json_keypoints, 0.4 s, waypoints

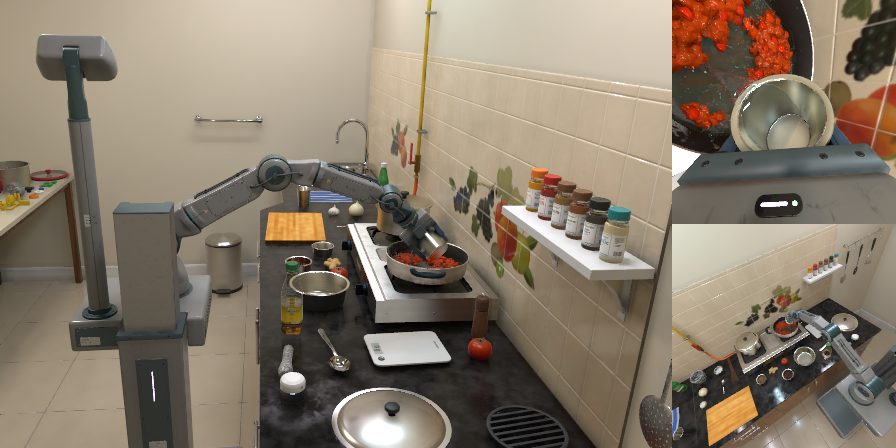R 75 -825 234, 6 -68 -73, 1 -73 69, 80. Base. Camera -1566 -272 861, 94 -14 -31, -14 -99 3
{"arm": {"points": [68.7, -742.7, 320.9, 74.7, -788.2, 199.1, 76.2, -861.4, 268.1]}, "base": [0.0, 0.0, 0.000]}

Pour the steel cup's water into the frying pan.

{"arm": {"points": [76.7, -738.7, 308.4, 75.2, -802.6, 199.3, 92.9, -853.7, 258.2]}, "base": [-0.1, 0.0, 0.000]}
